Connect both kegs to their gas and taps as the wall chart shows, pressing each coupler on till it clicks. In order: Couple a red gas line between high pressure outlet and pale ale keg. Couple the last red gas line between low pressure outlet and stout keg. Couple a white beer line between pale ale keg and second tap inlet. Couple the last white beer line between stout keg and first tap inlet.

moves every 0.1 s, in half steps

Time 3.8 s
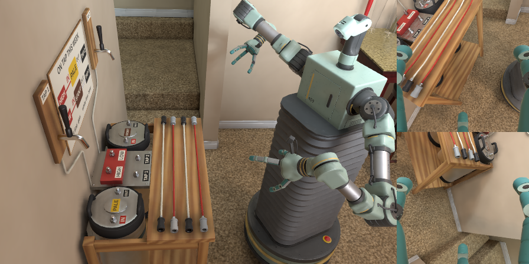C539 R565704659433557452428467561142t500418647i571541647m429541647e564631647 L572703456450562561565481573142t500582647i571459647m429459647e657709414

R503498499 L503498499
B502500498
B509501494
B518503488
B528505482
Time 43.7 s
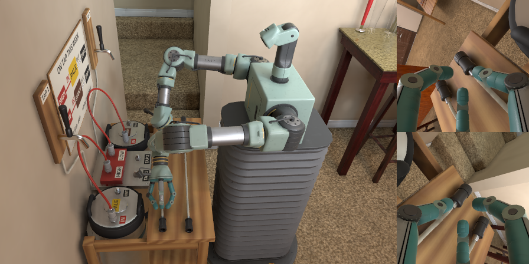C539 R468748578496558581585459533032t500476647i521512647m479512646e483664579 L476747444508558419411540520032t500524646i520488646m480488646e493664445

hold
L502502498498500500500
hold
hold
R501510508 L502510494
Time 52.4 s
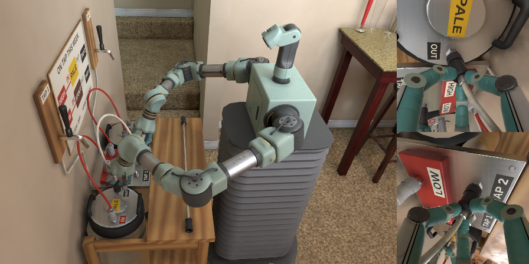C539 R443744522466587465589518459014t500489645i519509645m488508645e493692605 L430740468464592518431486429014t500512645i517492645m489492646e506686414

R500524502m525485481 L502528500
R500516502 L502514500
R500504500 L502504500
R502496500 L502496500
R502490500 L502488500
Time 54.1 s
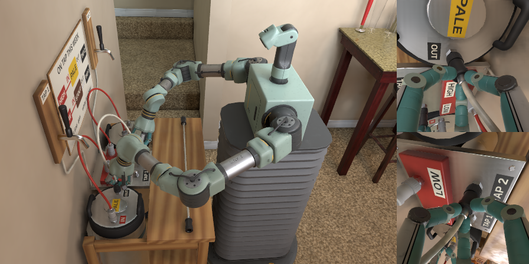C539 R442744522467588466589517459015t500489645i519509645m489508645e493691605 L430739468466592517431487429014t500512645i518492645m490492646e506685413

R506488502t500489502i500501501m492502501 L506488498t500510501i501497501m492498500
R517476515t500488502i501503501m490504501 L521476491t500512501i503496501m490496500
R532462530t500488503m490505502 L541462483t500512502i503496501m489496501
R552458552506496496500t500495501m495503501 L572458471494504496500t500505501m494497501
R565450567513492493500t500499500 L591450466489510491500i501499501m498499501
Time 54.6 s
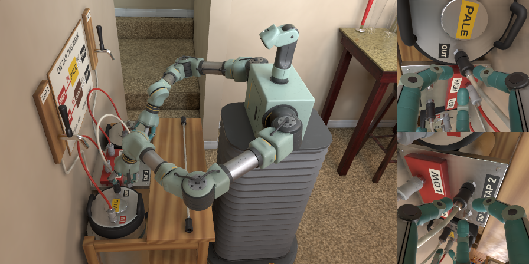C539 R448737527468589467590518460032t500475647i520512646m479512647e495688610 L438733465466593516430487430033t500525647i521488646m479488646e509682409

R571452571523486490500 L597454465481518485500t500499500
R569460569531482486500t500501500 L592464471473524480500t500499500
R564470561535480484500m501500500 L584476476470528478500
R558478556539478483500 L578484480468528476500
R554484554539478483500 L574488481468528476500
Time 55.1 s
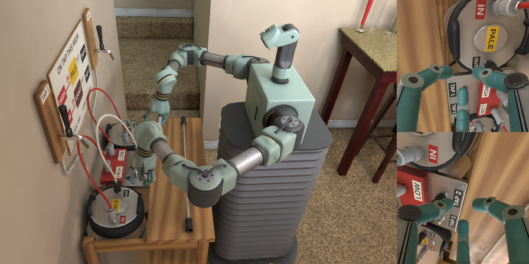C539 R462730542480597485596516477031t500476647i520512647m480512647e497675617 L456727458481598502417485447032t500524647i521488647m479488647e513671402

R551488550539476483500 L569492483468530476500
R549490546539478485500 L567494485468530476500
R547494543539478485500 L563498486468528476500
R547498543539478485500 L561502486468528476500
R545502541537478485500 L559506488468528478500
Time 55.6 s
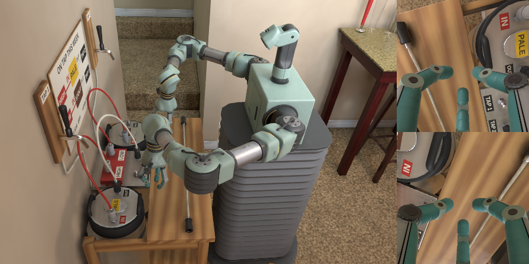C539 R472729553491599511600509497031t500476647i520512647m480512647e495664614 L471727454497598481405491469032t500524647i521488647m479488647e510661406

R543504541537478485500 L559508488470528478500
R541506539537478485500 L557510490470528478500
R539508537539478485500 L555512490470528476500
R539510537539478485500 L553514490468528476500
R537514537539478485500 L553518490468528478500
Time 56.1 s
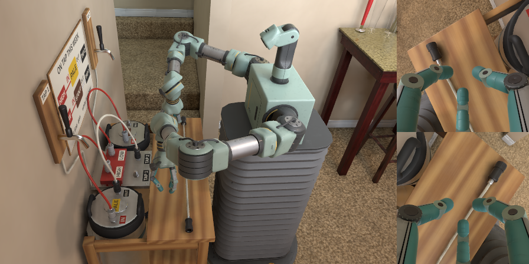C539 R481731562498593538599496515031t500476647i520512647m480512647e492657607 L483730451507591458400503491032t500524647i521488647m479488647e506656413

R535516537537478485500 L551520490468528478500
R536520535537478485500 L551524490470528478500
R534522534537478485500 L549524489470528478500
R534526534537478485500 L547528489470528478500
R532528534537478485500 L545532489470528478500
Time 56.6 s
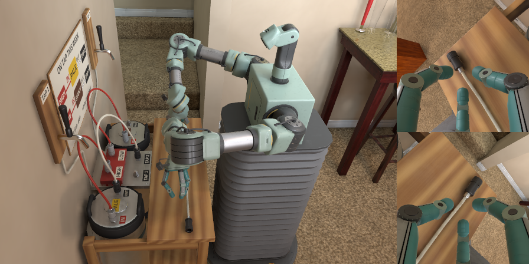C539 R488736570499579562594479528031t500476647i520512647m480512647e488655596 L493735449510577437402520509032t500524647i521488647m479488647e500655425

R530534532537478485500 L543538489470530478500
R528538532537478485500 L539542489470528478500
R524544530535480486500 L533546486471526480500
R518546525531482488500 L527548486475522482500
R515544521521488491500 L521546487483516487500
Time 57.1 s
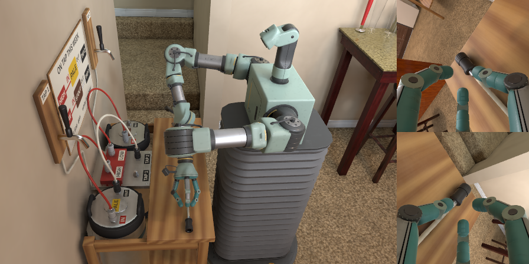C539 R493745577496560580586461533031t500476647i520512647m480512647e484662582 L500745445506560420410538522032t500524647i521488647m479488647e494662439

R509540517512492497500 L513542489488510493500
R505526510504496498500 L509526493
R504512504 L506512496
hold
hold
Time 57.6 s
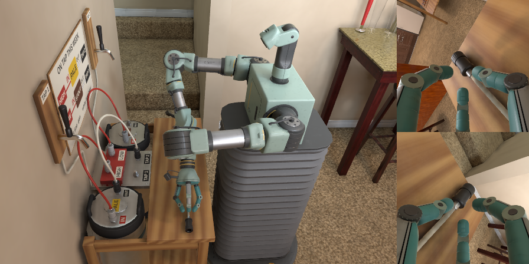C539 R493750579495557582584459534031t500476647i520512647m480512647e483667579 L501749444505557418412541523032t500524647i521488647m479488647e493667442

R501512508 L503512492
R499524516 L503526484
R500534522 L504536478500502500500
R501534520 L503534480
R501528514 L503528484
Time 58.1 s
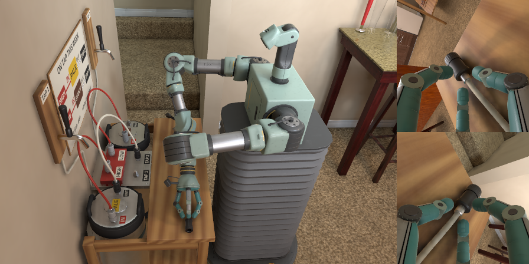C539 R493755582495557582584459534031t500476647i520512647m480512647e483670581 L501755441504557418412541524032t500524647i521488647m479488647e494671441

R501520510 L503522490
R502512504 L502512494
Rt500502501i497498500m503497500 Lt500498501i496503500m503503500
Rt500502501i496497500m503496500 Lt500498501i495503499
R504506504500500498500t500502501i499499500 Lt500498501i499501499m502504500
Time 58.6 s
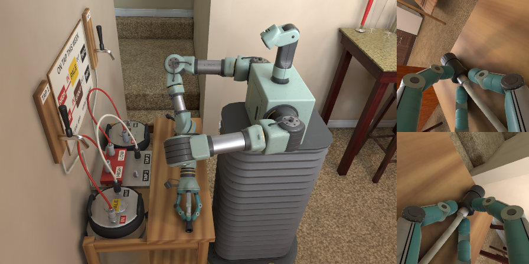C539 R493757583494557582585460534023t500483645i520512647m485511646e484672581 L501757440504557418412540524024t500517645i520489647m484488646e494673440

Rt500502501i500500499m502496500 Lt500498501m502504500
R504504502t500502501i500500499m502496500 Lt500498501m502504500
Rt500502502m502497501 Lt500498502i499500500m502503501
Rt500502501m502497501 Lt500498501i499500500m502503501
Rt500501499i495497498m503496498 Lt500503501m500502501
Rt500509494i483491492m514490490 Lt500494497i488507495m509507495
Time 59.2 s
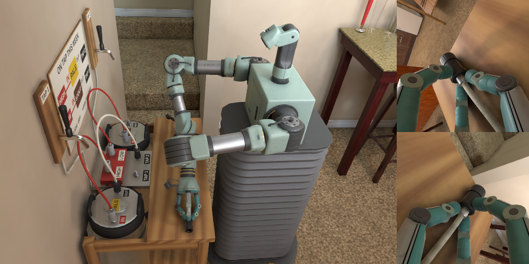C539 R493757583495557582585459534019t500487646i521512646m488509647e484672581 L501757440504557418412541524020t500513646i522488647m488491647e494673440

Rt500517489i474485485m523485482 Lt500486492i477513488m519513487
Rt500520488i471484483m525485481 Lt500479487i470517481m526517479
Ri472485483 Lm525516480
Rm524484481
hold
hold
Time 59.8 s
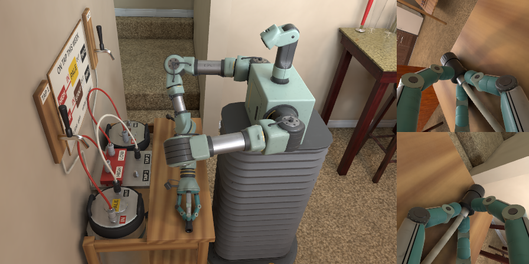C539 R493757583495557582585459533015t500488645i520510645m489508645e484673581 L501757440504556418412541523016t500511645i520489646m489492646e494673440

R498478500 L500478502
R494452502496502500500 L496454506504500500500
R484424505488508505500 L487426513512494505500e509440465
R475410508479516511500t500514492i481491490m519488487 L480414521521486512500t500486492i480510489m519513486e516432447
R465414512471520516500t500513493i482491491m517488488 L474418526529482516500t500487493i482509490m517512487e520432443
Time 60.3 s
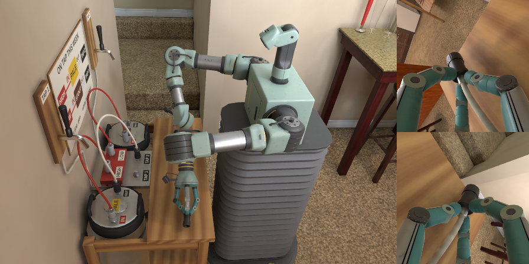C539 R490748584497561579587463532013t500488645i517509644m489508645e485663587 L499748442505561421410538523014t500511645i517491645m489492646e495665436

R459422511467524518500 L470428532531480518500e522442443
R455438513467524518500 L465444536533478518500e522462449
R453448513467526518500 L463454537533478518500
R449454512467526518500 L461460537533478518500
R449458510467526520500 L461464537533478518500
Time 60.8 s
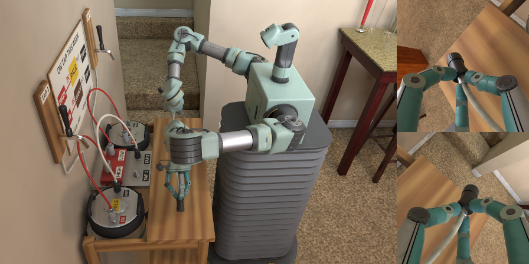C539 R480735586501579561596482522014t500488645i518509645m489508645e493651608 L492736450507579439403520515014t500511645i518491645m489492646e500656425

R449464510467524520500 L461468539533478518500
R449468510467524520500 L461472541535478519500
R447470510467524520500 L459476541535480519500
R445474508467526518500 L459480541535480519500
R445476508467526518500 L459482541533478518500
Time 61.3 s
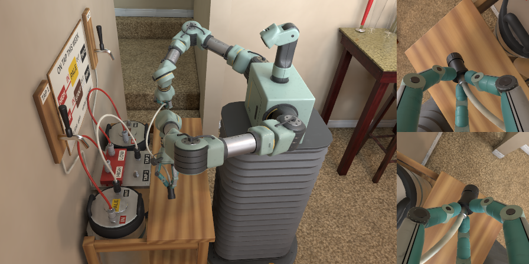C539 R468729588498592540600499506014t500488645i518509645m489508645e502650622 L482731459503593462400504502014t500511645i518491645m489492646e503657418

R445480506467526518500 L457484541533478518500
R445482506467524520500 L455486543533478518500
R446486504467524520500 L455490543533478518500
R444488504467524520500 L457492545533478520500
R442490504465526520500 L455494545535478521500
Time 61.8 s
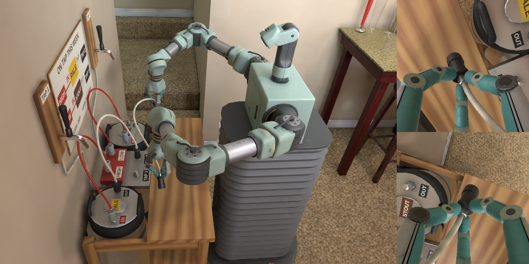C539 R456726588491598516598511486014t500488645i518509645m489508645e508656631 L472729470494599485402492485014t500511645i518491645m489492645e504663414

R440492502465526520500 L453496547535480521500
R440494500465526520500 L451498547535478519500
R438498496467524520500 L450502549533478518500
R438500492467524520500 L448504550533478518500
R435506487467524520500t500514492i481490489m519488487 L446508552533480520500
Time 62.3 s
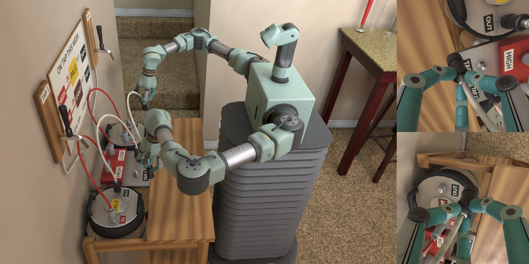C539 R441725587478597493591518464014t500488645i518509645m489508645e510663634 L460729481481598508407484466014t500511645i518491645m489492645e505673414

R433508485467526518500t500516491i478489487m521486485 L442510554535480521500
R433512481469524516500t500514492i481490489m519488487 L442514552531482518500m518512488
R438514475473520514500t500516491i478489487m521486485 L444516548527482514500t500485492i479511488m520514486
R448514474483512511500t500518489i475488485m523485482 L453514539517488509500t500482490i476513486m523515483
R460512475t500516491i478489487m521486485 L464512531t500484491i478512487m521514484
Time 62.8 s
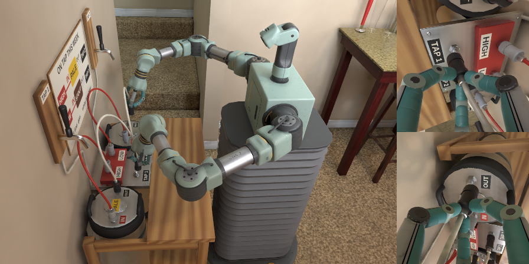C539 R427729583466591477582517446014t500488645i518508645m489508645e508671632 L447732492467591524415483450014t500511645i518491645m489492646e504684418

R477506484t500513493i482492490m517488488 L479506519t500487493i482509490m518512488
R491500489i482491490
R500496496500500502500
Li481510490
hold
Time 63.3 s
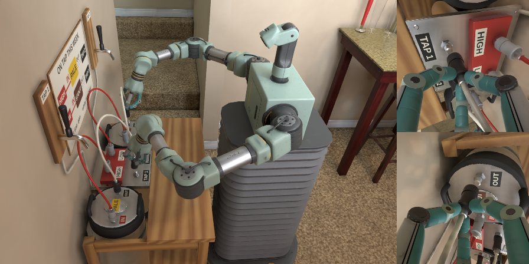C539 R423730581464590476582518445014t500488645i518508645m489508645e506672630 L444733495466591525415483449014t500511645i518491645m489492646e502685421

hold
hold
L502498496
L502498496
L502498496
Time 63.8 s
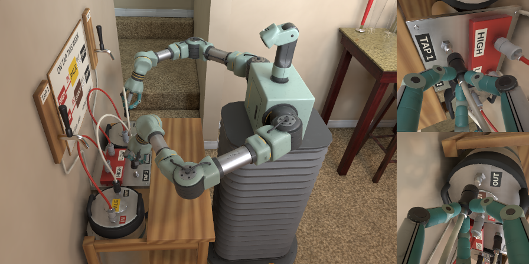C539 R423730581464590476582518445014t500488645i518508645m489508645e506672630 L444734495466591525416483449014t500511645i518491645m489492646e502686421

hold
hold
R502508496501500492500 L500508496500500494500
R500520496499500486500 L500518496501500488500
R500528496 L500524496501500488500
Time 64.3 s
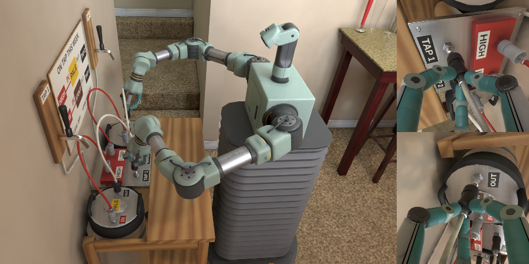C539 R423732580469592476582514445014t500488645i518508645m489508645e505672628 L444736494470592525415486449014t500511645i518491645m489492646e502686421

R502528498 L502524498
R504524498500500498500 L502524498
R504522498 L504522500
R504522498 L504522498
R502522498 L502522498
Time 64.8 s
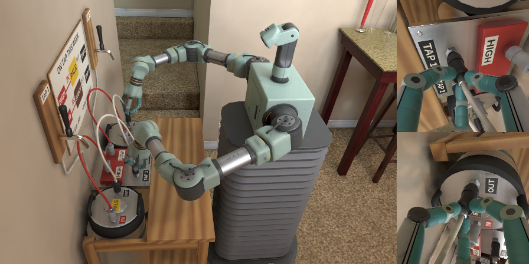C539 R423738581470592476583512445014t500488645i518508645m489508645e504675627 L444741494472592525415488449014t500511645i518491645m489492646e503689422

R502524498 L502524498
R502528498t500515492i479490489m520487486 L502530498t500485491i478511487m520514485
R502532498t500517490i477488486m523485483 L500532498t500482490i476513485m523515483
R502534498t500520489i474487484m525484481 L500534496t500480488i474514483m526516480
R502534500 L500534496m526516480
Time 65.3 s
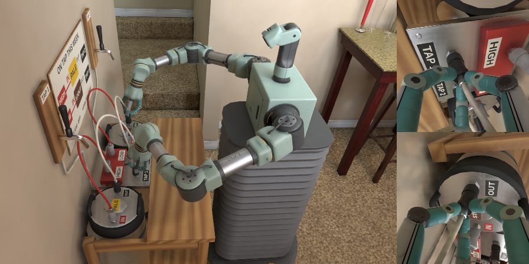C539 R423740581469592476582513445013t500488645i517508644m489508645e503677626 L444744495471592526415487449014t500511645i517491645m489492645e503691423

R502526498 L500524496
R502516498 L500516496
R502506498 L500504498
R502496498 L500496498
R502490498 L500490498
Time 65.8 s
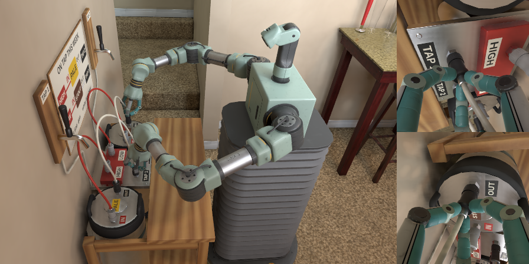C539 R423740581470593476583512445013t500489645i517508645m489508645e503677626 L444743495472592526415488449014t500511645i517491645m489492646e503691423

R504488498 L502488496
hold
hold
R504492498t500519488 L504492496t500481489m525517481
R504494498t500512492i480490489m518487487 L502494498t500488493i480511489m518513487
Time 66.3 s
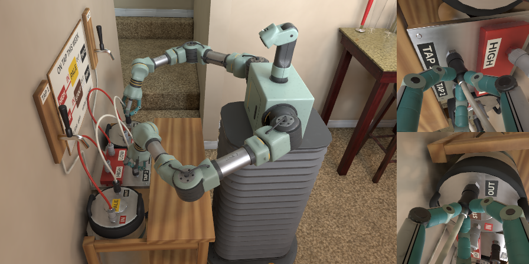C539 R423740581471593476583512445013t500489645i517509645m490508645e504676627 L444743494472593525415488449014t500511645i517491645m489491646e503690423

Rt500499498i492497497m503496496 L502492498t500502499i493504497m503504496
R506490498t500489501i502502501m492503500 L504488496t500511502i502498501m492498501
R518478507t500488502i503503502m490504501 L517478487t500513502i503497501m490496501
R533464518t500489503i503504502m490504502 L532466476t500511502i503497501m490496501
R558452530496500504500t500496501m494502501 L557454466504500504500t500505501m495498501
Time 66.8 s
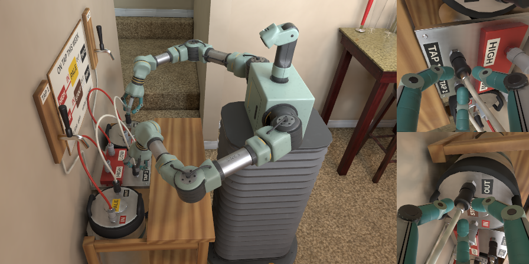C539 R426736583470592476583512445031t500476647i520512647m480512646e505675629 L447740492471592525415488449032t500524647i520488646m480488646e504689420

R577444538491500511500i501501500m498501500 L575444461509500509500t500501500
R594440537484500521500 L593440463519500519500t500499500m501500500
R604446532478500526500m501500500 L600446469524500526500
R601452521476500528500 L600454479526502528500
R591462515478500526500 L589464488524502524500
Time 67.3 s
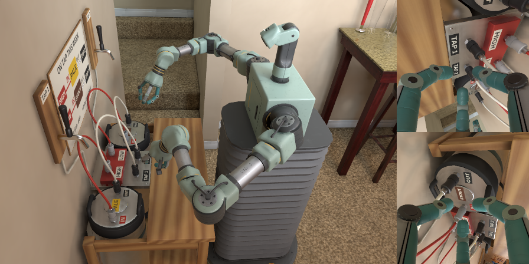C539 R446724589455582465580519443032t500476647i521512647m479512646e528673648 L466728486457582538417481447032t500524647i521488647m480488647e517690402

R572472509483500519500 L571474495517502517500
R552482504489500511500 L552482498511500511500
R530488500494498506500 L530488500
hold
L504498498
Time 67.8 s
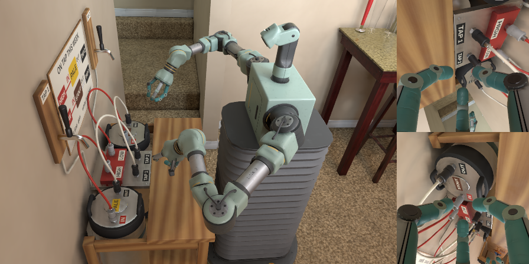C539 R454721590450576459579521442031t500476647i521512647m480512646e541673654 L474725486452576543418479446032t500524647i521488647m480488647e524693395

R502498500500500500500
hold
hold
R504496498
hold
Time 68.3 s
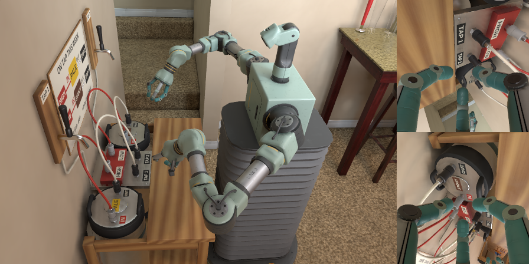C539 R454721590450576459578521442031t500476647i521512647m480512646e542673655 L474725486452576543418479446032t500524647i521488647m480488647e524693395

hold
hold
hold
hold
hold
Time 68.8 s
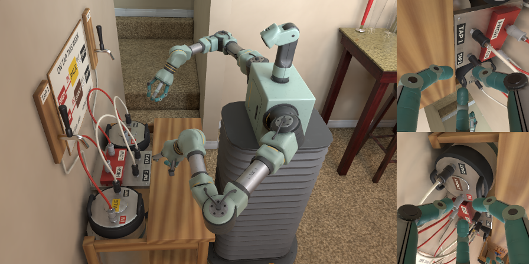C539 R454721590450576459578521442031t500476647i521512647m480512646e542673655 L474725486452576543418479446032t500524647i521488647m480488647e524693395

done
